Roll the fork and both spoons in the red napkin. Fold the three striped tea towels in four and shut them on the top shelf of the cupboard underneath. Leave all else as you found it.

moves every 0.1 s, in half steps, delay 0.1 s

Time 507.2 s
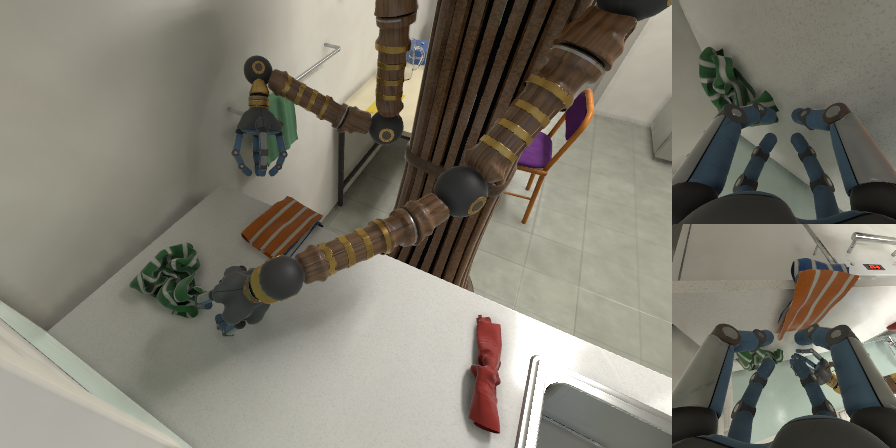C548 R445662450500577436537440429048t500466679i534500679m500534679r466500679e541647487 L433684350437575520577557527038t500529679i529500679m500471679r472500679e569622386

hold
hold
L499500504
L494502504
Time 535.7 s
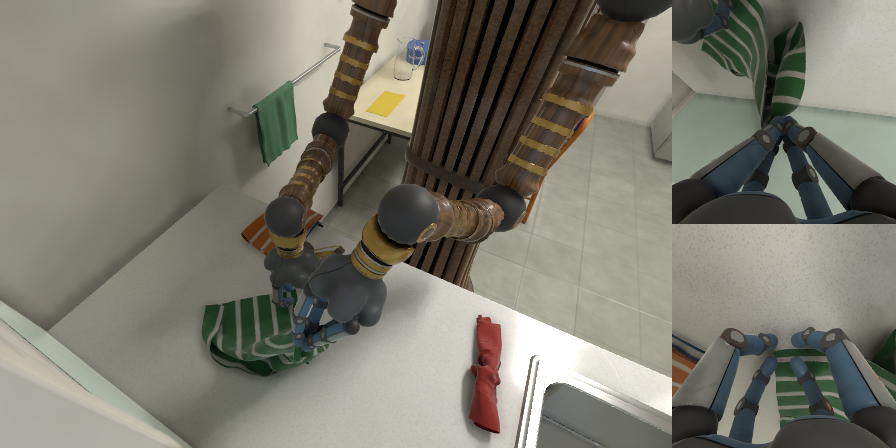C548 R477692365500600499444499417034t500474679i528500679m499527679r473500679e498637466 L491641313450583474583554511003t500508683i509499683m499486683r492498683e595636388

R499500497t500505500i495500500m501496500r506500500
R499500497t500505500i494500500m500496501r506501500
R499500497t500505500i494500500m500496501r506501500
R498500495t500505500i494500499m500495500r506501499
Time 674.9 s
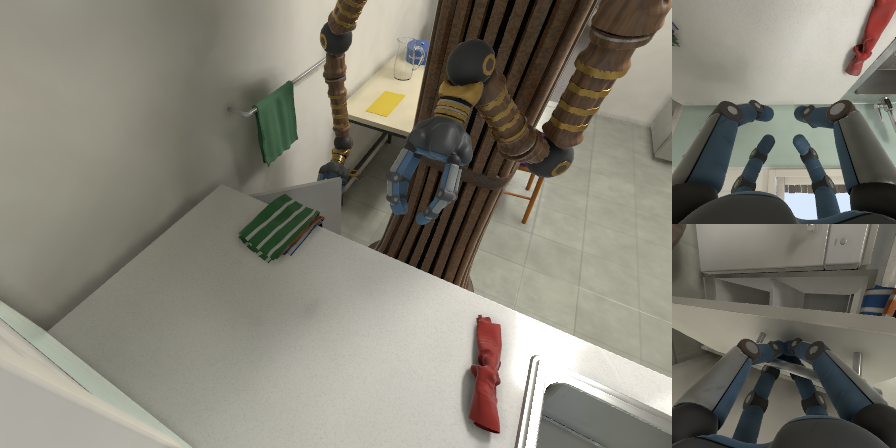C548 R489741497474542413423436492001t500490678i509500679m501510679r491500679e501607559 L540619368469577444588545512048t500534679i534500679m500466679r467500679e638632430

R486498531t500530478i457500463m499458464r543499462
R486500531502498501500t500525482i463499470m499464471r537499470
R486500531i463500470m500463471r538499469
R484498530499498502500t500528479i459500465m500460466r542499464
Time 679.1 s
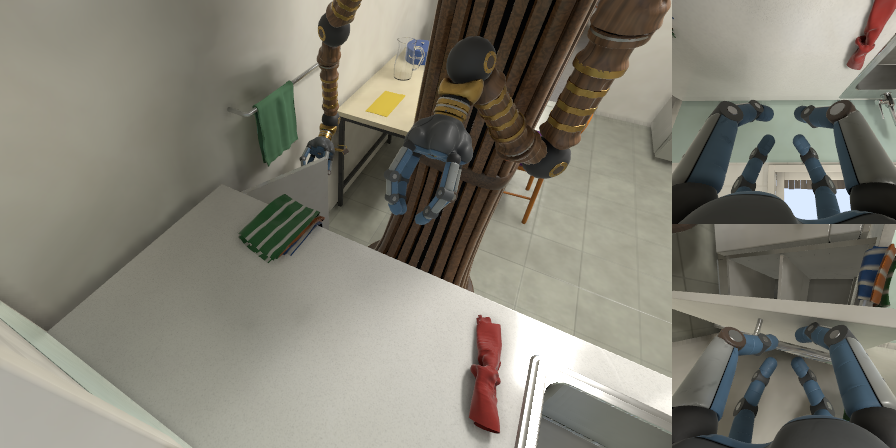C548 R476733531472545415423437492034t500475677i537499681m500529679r471500679e499600566 L538616365468575442588547511048t500534679i534500679m500466679r467500679e635632429

R550460510501506498500t500495502i493501498 L494480481497500503500
R557464502500504500500 L493482480495500502500
R558466501500504500500 L493482480495500502500
R558468494498504499500 L492482482495500502500
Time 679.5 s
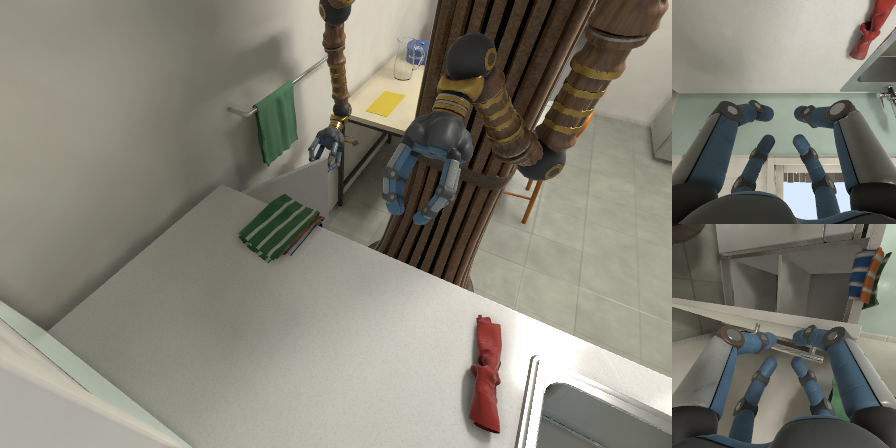C548 R484726535467547418422438495038t500471678i531499680m500529679r471500679e501589579 L536612362467573440587549510048t500534679i534500679m500466679r467500679e632633427

R555472485496504500500 L492482482494500504500
R552474475495506502500 L492482482
R553476469495506502500e527496513 L493482480495500502500
R553476467495504502500 L493482480495500502500
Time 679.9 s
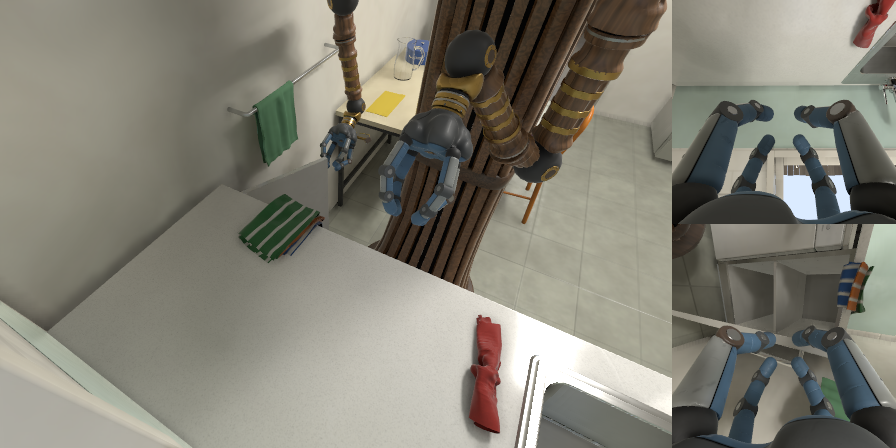C548 R497719532463546419422437500039t500470679i530500679m500529679r471500679e507584585 L534608357465569437586551508048t500534679i534500679m500466679r467500679e628633424

R551476466494504504500 L492482482495500502500
R547478462492506503500 L492482482496500505500
R539480455490506503500 L493482480496500505500
R526482448490506505500 L493482480495500502500
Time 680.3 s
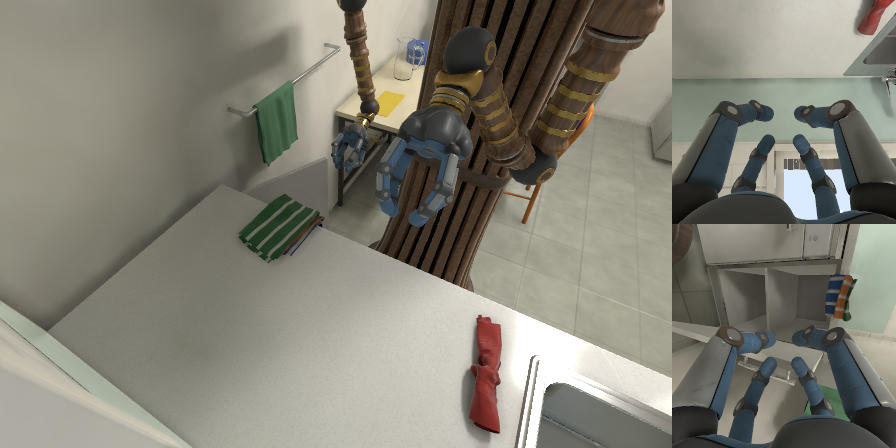C548 R507714526459542419424436505039t500470679i530500679m500529679r471500679e515584587 L531604354464567435585552507048t500534679i534500679m500466679r467500679e625633423

R516484442488508508500e527524487 L492482482495500502500
R509488437486510508500 L492482482495500502500
R507488436486508508500 L493482480495500502500
R498490437488506508500 L493482480495500502500
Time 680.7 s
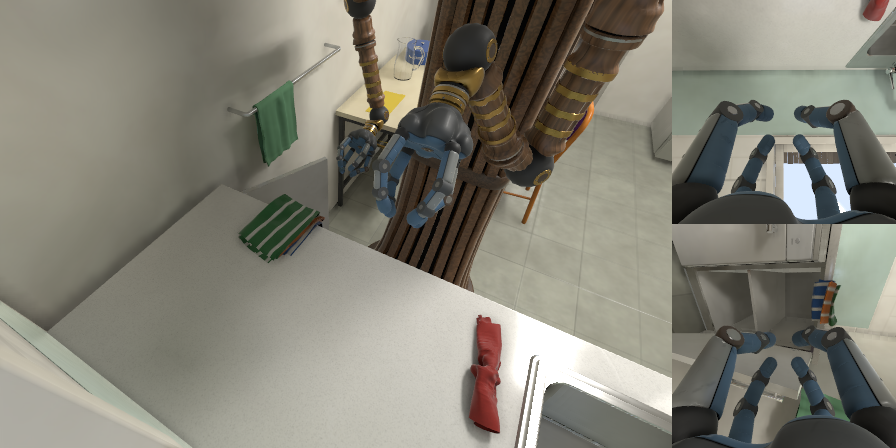C548 R512710514453534419427433515039t500470679i530500679m500529679r471500679e521588585 L529600350463564433584554505048t500534679i534500679m500466679r467500679e621632420

R483494442491504507500 L492482482496500505500
R475498443492502505500 L492482482496500505500
R470500444492502505500e488528474 L492482482495500502500
R471500442490502505500 L490482481495500502500
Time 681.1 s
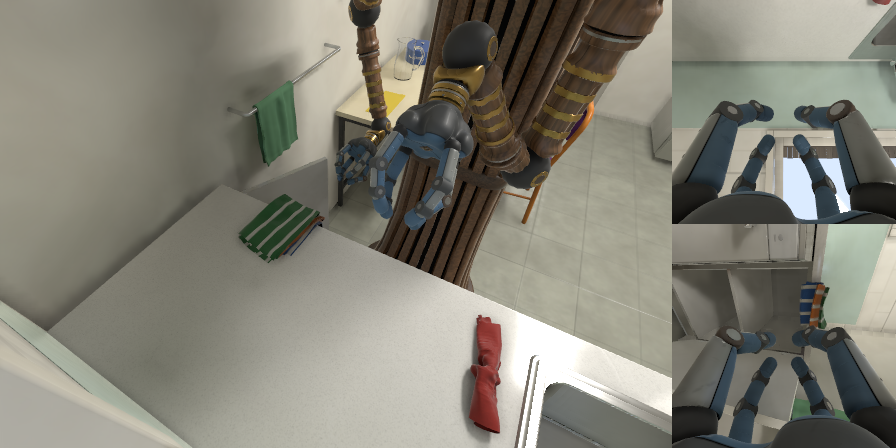C548 R509709499447523418432431524039t500470679i530500679m500529679r471500679e524594581 L527596345461560430582557503048t500534679i534500679m500466679r467500679e618632418

R470500444491502507500 L492482482495500502500
R472498444491502507500 L494482481495500502500
R472498444492502505500 L494482481494500504500
R472500444492502505500e491530467 L494482483
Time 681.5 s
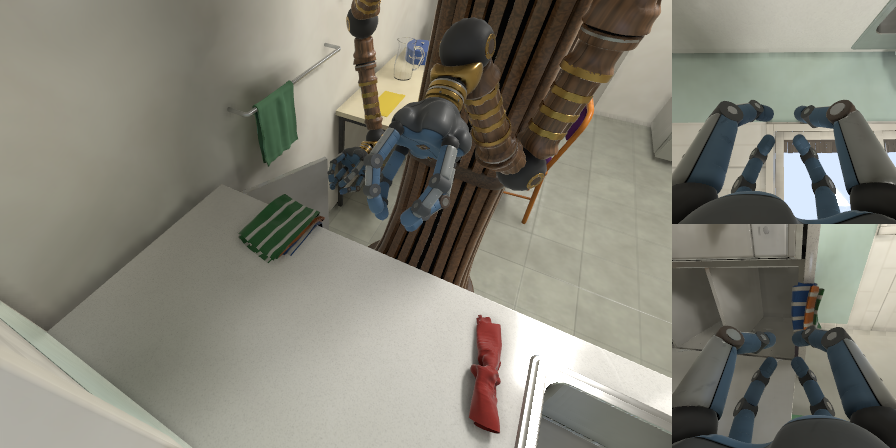C548 R503709488446516418435430530039t500470679i530500679m500529679r471500679e523600574 L525593342460557428582557501048t500534679i534500679m500466679r467500679e615631416

R470502444491502507500e489534462 L494482483497500503500
R468502445491502507500e490534458 L492480482495502502500
R467502447489500506500e493534457 L492480482494502504500
R472502451489500506500e493532457 L493482485494500504500
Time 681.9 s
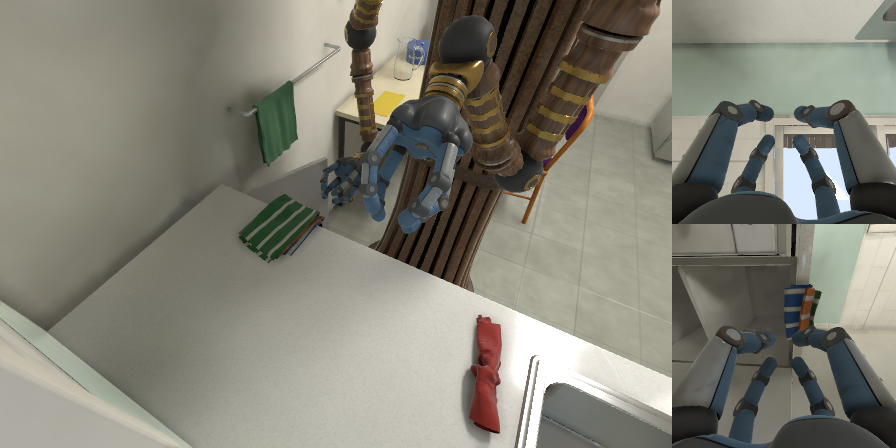C548 R495709474444506418439429536039t500470679i530500679m500529679r471500679e521607566 L522588337459554426581559498048t500534679i534500679m500466679r467500679e612631414

R477504455492500505500e493528461 L497486486
R483502466494502504500e496520471 L497488490497500501500
R487500478497502503500 L500490494
R494500489499500504500 L501494496497500501500
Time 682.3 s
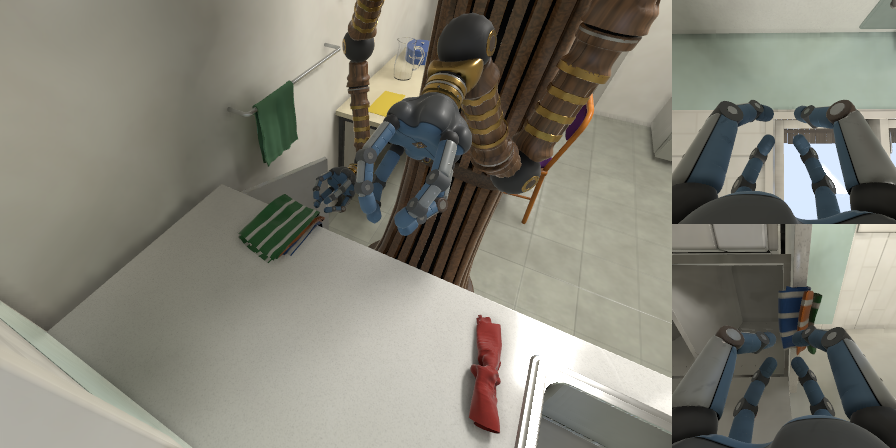C548 R489709465444498417442430541039t500470679i530500679m500529679r471500679e520613557 L520585334458551425580560497048t500534679i534500679m500466679r467500679e609630412

hold
R503498499 L504498501499500502500
hold
hold
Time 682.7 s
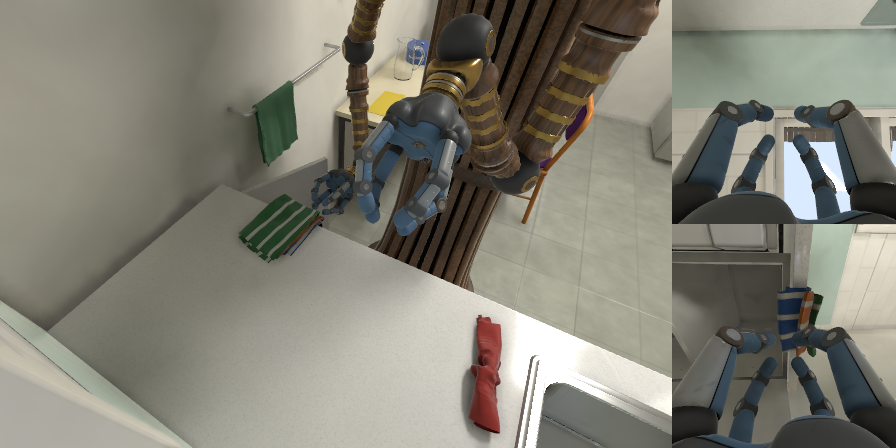C548 R488709463444496417443429542039t500470679i530500679m500529679r471500679e519614556 L520584333458550424579561496048t500534679i534500679m500466679r467500679e609630412

Ri508500499m500508499
Ri516500504m500515503
Ri518500505m500518505
Ri518500504m500518504
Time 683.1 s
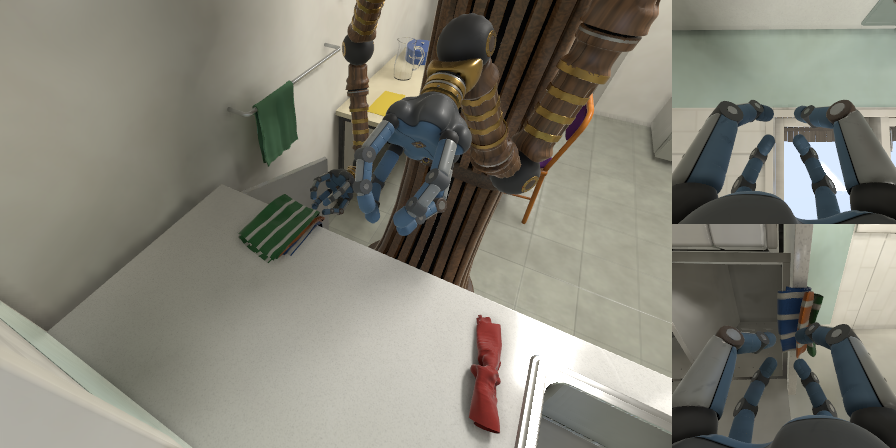C548 R488709463444497417443429542048t500470679i540500681m500538680r471500679e519614556 L520584333458550424579561496048t500534679i534500679m500466679r467500679e609630412

Ri519500503m500519503
Ri519500502m500519502
Ri519500501m500519502
Ri519500500m500519501
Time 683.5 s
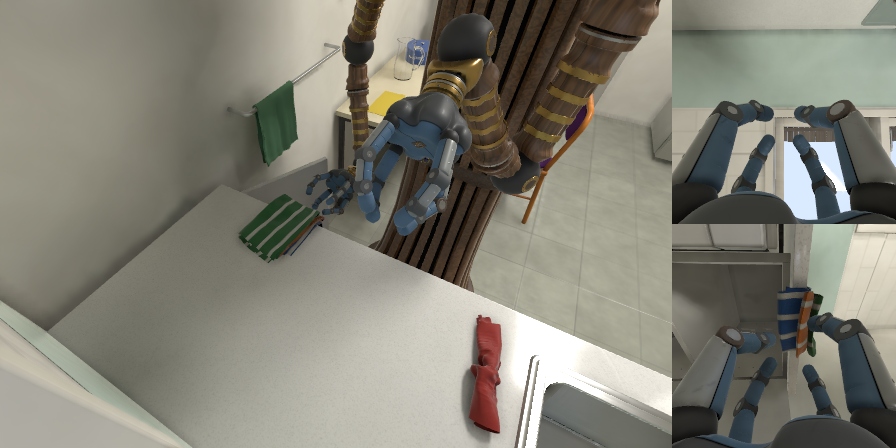C548 R488709463444497417443429542068t500470679i559500685m500558684r471500679e519614556 L520584333458550424579561496048t500534679i534500679m500466679r467500679e609630412

Ri519501499m500519499
Ri519501498m500519498
Ri519500497m500519497
Ri519500496m500519497
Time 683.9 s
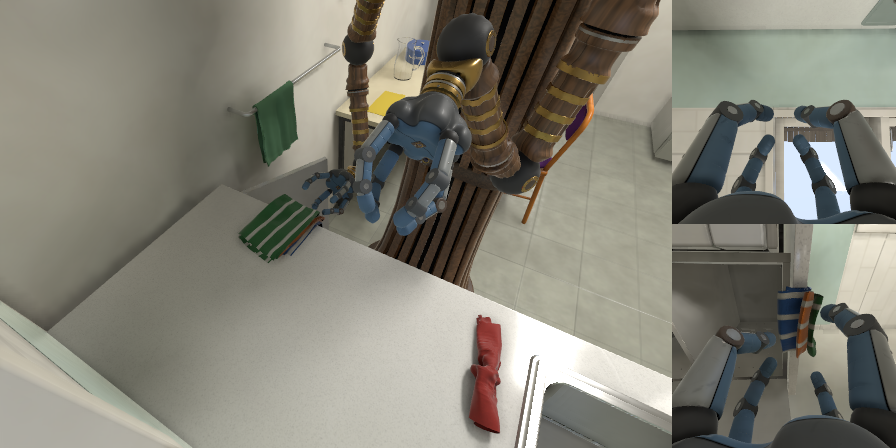C548 R488709463444497417443429542093t500470679i584500684m500583684r471500679e519614556 L520584333458550424579561496048t500534679i534500679m500466679r467500679e609630412

R503500499i519500495m500519496
R500500496i519500494m500519495
R495502490497500501500i519500494m500519494
R492504482495500502500i518500493m500518493
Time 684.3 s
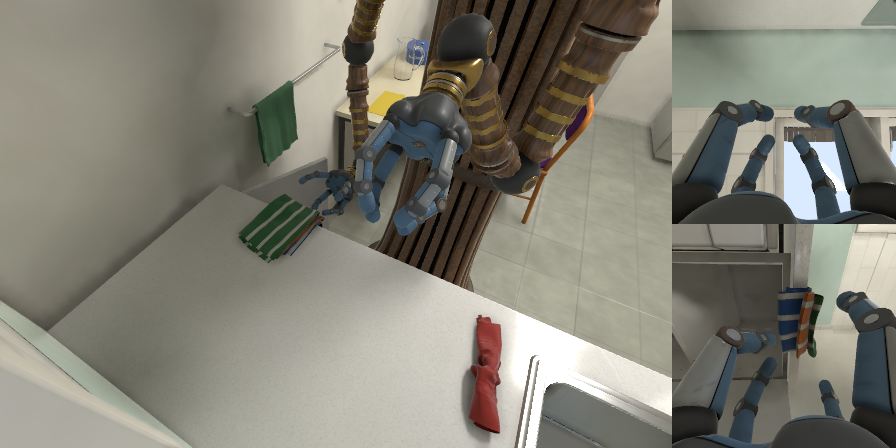C548 R487709462444496417443429542116t500470679i607500679m500606680r471500679e519615556 L520584333458550424579561496048t500534679i534500679m500466679r467500679e609630412

R490504477i518500491m500516492
R490504477497500503500m500514492
R492504482497500503500
R494502487
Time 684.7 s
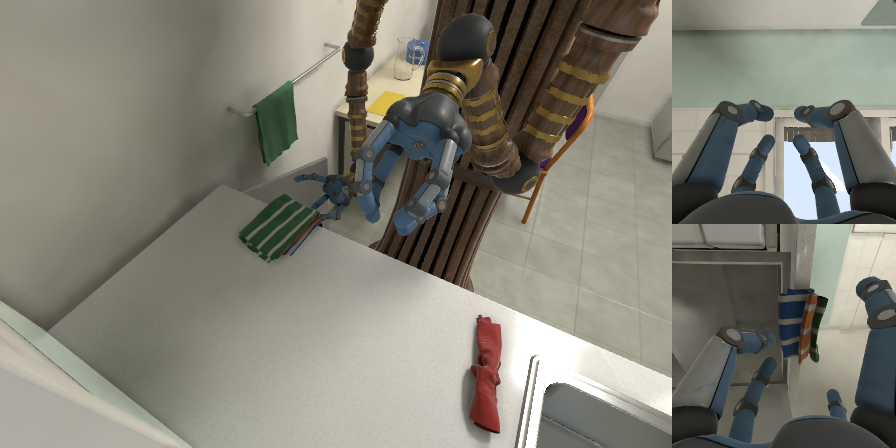C548 R485711458444492417444430544135t500470679i626500670m500625671r471500679e519618550 L520584333458550424579561496048t500534679i534500679m500466679r467500679e609630412

R497500492
R499500497499500502500
hold
hold
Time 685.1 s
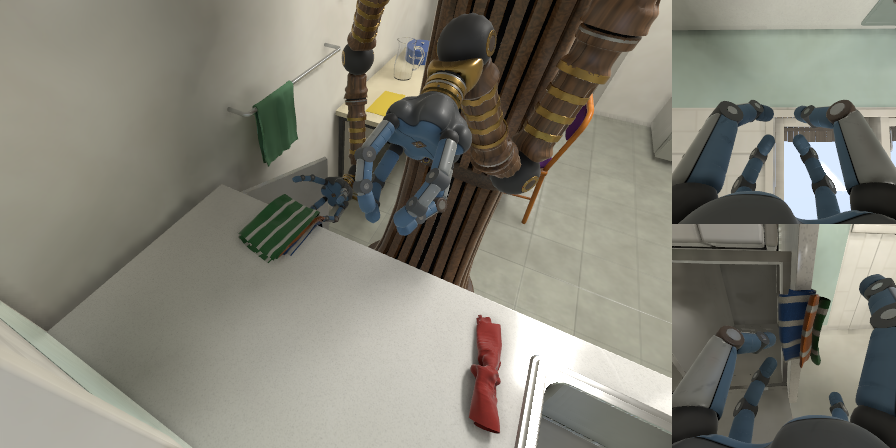C548 R484711456444491417445429545138t500470679i628500669m500628669r471500679e519619548 L520584333458550424579561496048t500534679i534500679m500466679r467500679e609630412

hold
R500498496
R495498490
R492498482
R489500479
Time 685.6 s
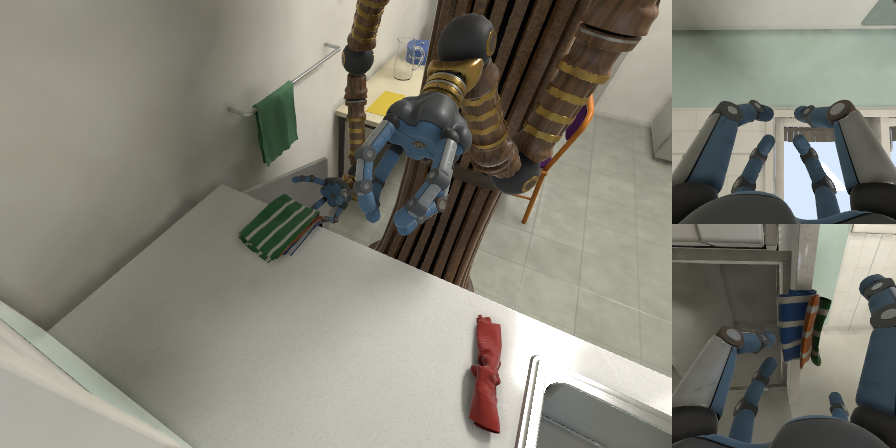C548 R483711455444491418445429545138t500470679i628500669m500628669r471500679e519619547 L520584333458550424579561496048t500534679i534500679m500466679r467500679e609630412

R488500476
R488498476
R487498478
R487498478e489502489
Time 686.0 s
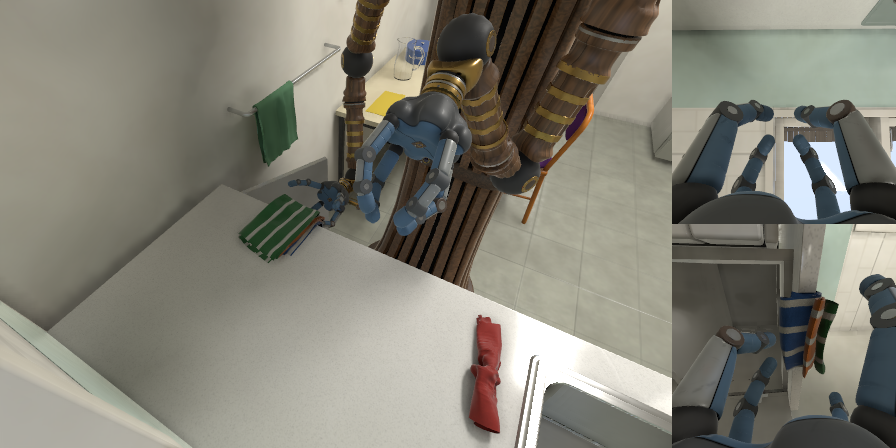C548 R480711450444491418445429545138t500470679i628500669m500628669r471500679e518621545 L520584333458550424579561496048t500534679i534500679m500466679r467500679e609630412

R487498478e487502489
R487498478
R487498478
R488496476
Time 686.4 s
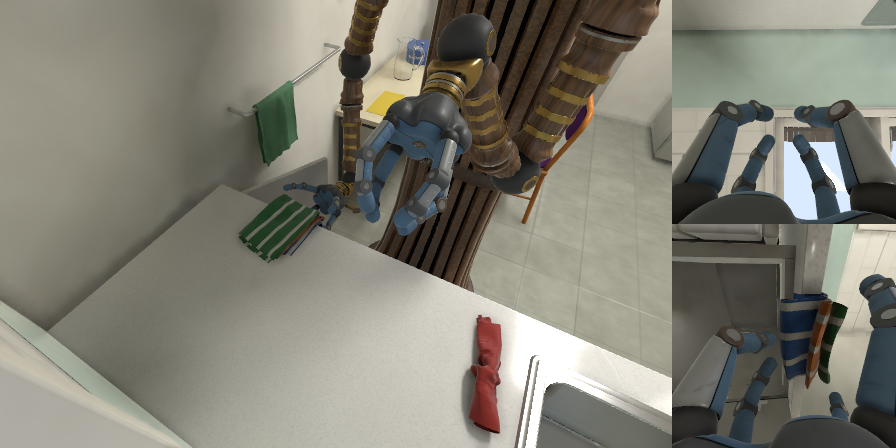C548 R477711445444491417445429545138t500470679i628500669m500628669r471500679e516621542 L520584333458550424579561496048t500534679i534500679m500466679r467500679e609630412

R487492478
R488488481
R488486481
R490484481
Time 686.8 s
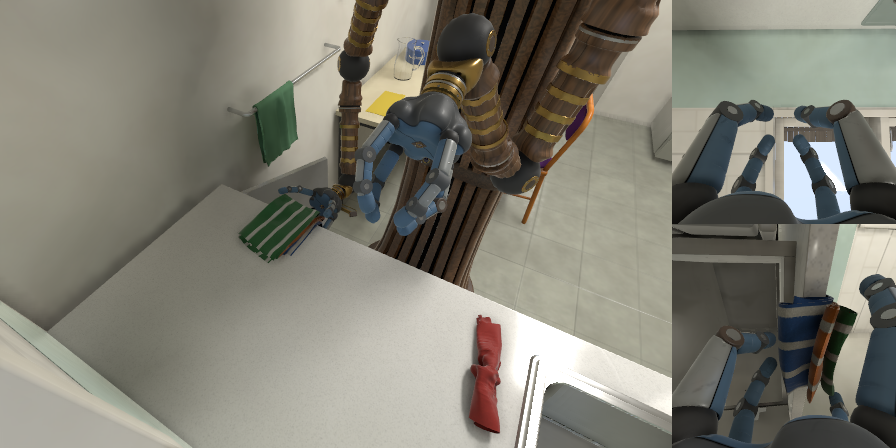C548 R473710440444491418445429545138t500470679i628500669m500628669r471500679e515622541 L520584333458550424579561496048t500534679i534500679m500466679r467500679e609630412

R491482484
R492478486
R500480496
R506486507
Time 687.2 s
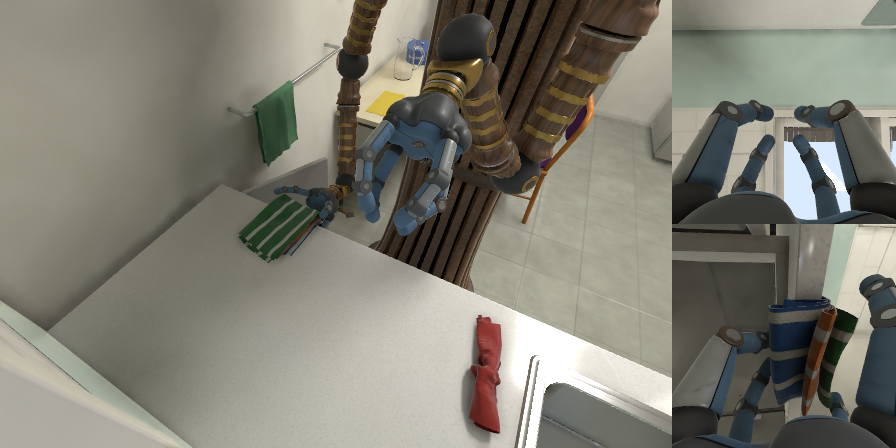C548 R471706436444491418445429545138t500470679i628500669m500628669r471500679e514621543 L520584333458550424579561496048t500534679i534500679m500466679r467500679e609630412

R513488516e496492516
R516490521500500500500e497490518
R513486516501500498500e499486525
R508480512503500497500e499482532
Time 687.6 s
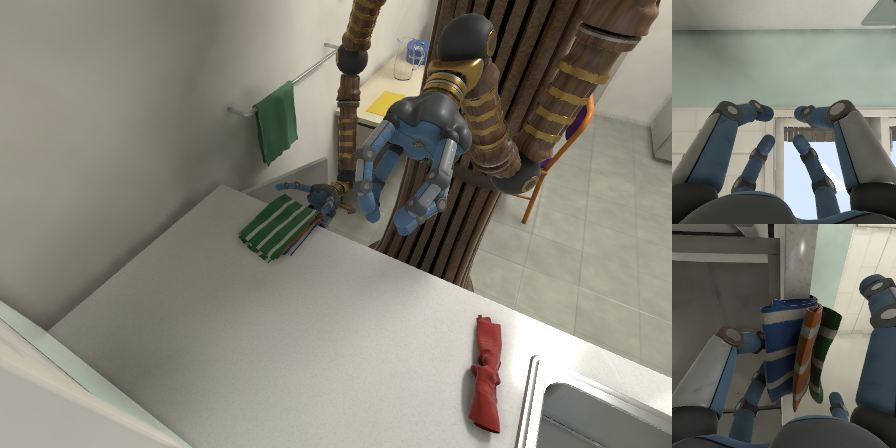C548 R472704438444492418445429545138t500470679i628500669m500628669r471500679e514619547 L520584333458550424579561496048t500534679i534500679m500466679r467500679e609630412

R506474507508500497500e497476542
R504470501511500494500
R503472499512500492500
R502476501509500493500
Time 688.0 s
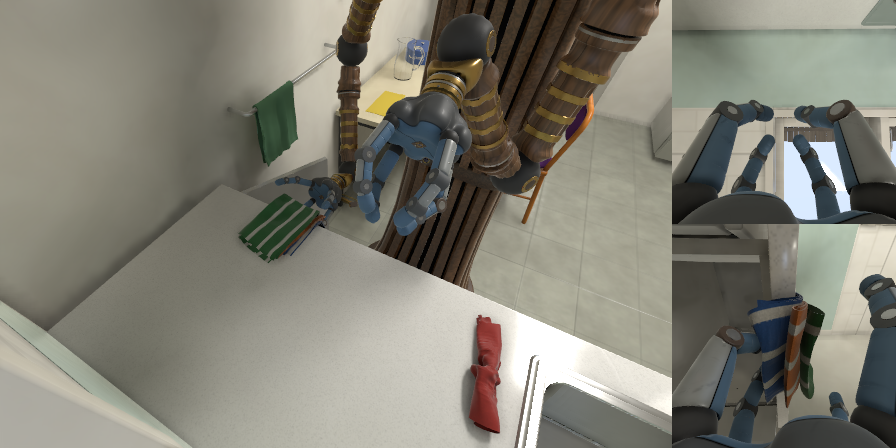C548 R473699440443498418442429541138t500470679i628500669m500628669r471500679e514614556 L520584333458550424579561496048t500534679i534500679m500466679r467500679e609630412

R503482499508498495500
R503486499506498496500
hold
hold
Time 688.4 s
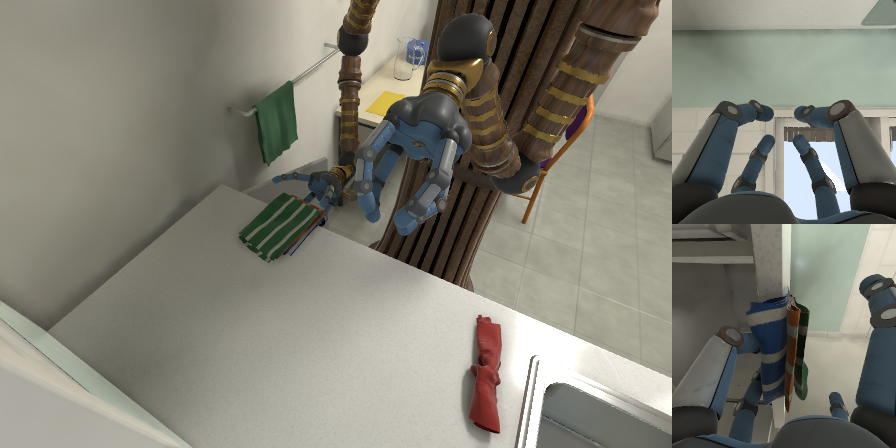C548 R473695440444507417439430536138t500470679i628500669m500628669r471500679e515609562 L520584333458550424579561496048t500534679i534500679m500466679r467500679e609630412

R502498501
hold
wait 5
Ri488500507m500487507
Ri482500508m500482508
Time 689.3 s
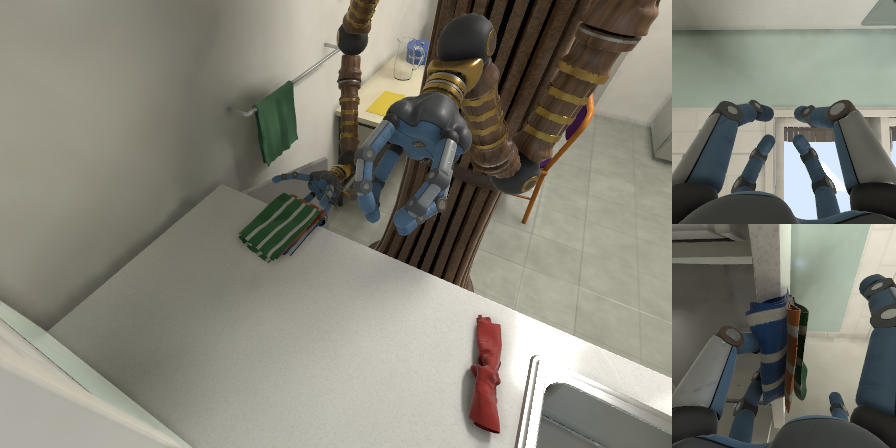C548 R473695440444507417439430536138t500470679i628500669m500628669r471500679e515609562 L520584333458550424579561496048t500534679i534500679m500466679r467500679e609630412

Ri482500508m500482508
Ri481500507m500481507
Ri481500506m500481506
Ri481500505m500481505
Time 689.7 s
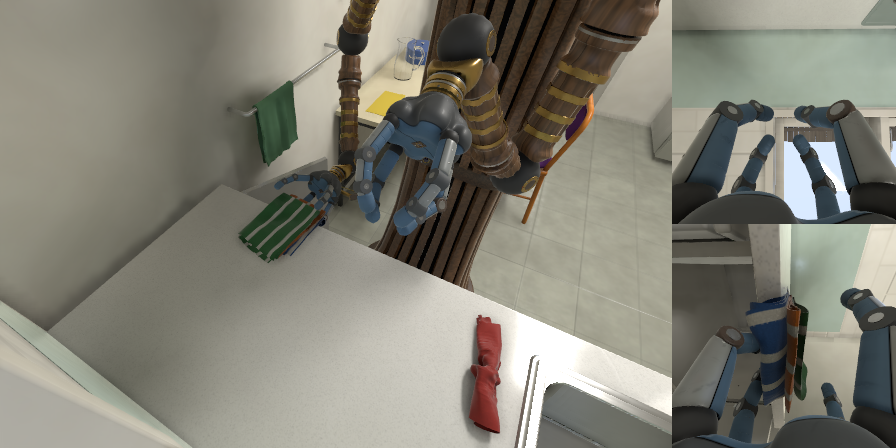C548 R473695440444507417439430536116t500470679i606500679m500606679r471500679e515609562 L520584333458550424579561496048t500534679i534500679m500466679r467500679e609630412

Ri481500504m500481504
Ri481500503m500481503
Ri481500502m500481502
Ri481500501m500481501
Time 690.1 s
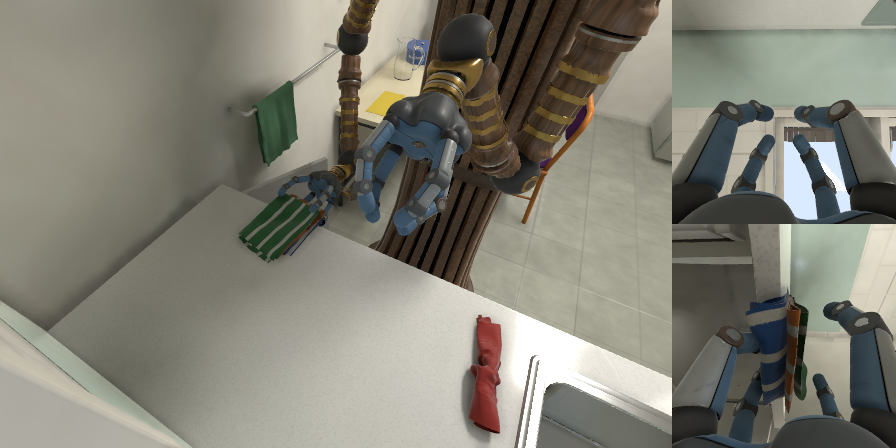C548 R473695440444507417439430536093t500470679i583500684m500582684r471500679e515609562 L520584333458550424579561496048t500534679i534500679m500466679r467500679e609630412

Ri481500500m500481500
Ri481500499m500481499
R502498501i481500498m500481498
R500496500505502498500i481500497m500481497
